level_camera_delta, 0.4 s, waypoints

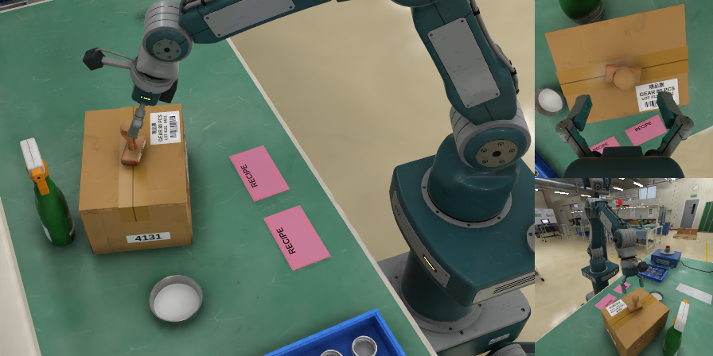R -217 815 817, -38 92 5, 2 -5 100, 70. Camera 1038, 0 77 64, 100 0 0

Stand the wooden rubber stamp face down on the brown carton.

R552452493499500500500
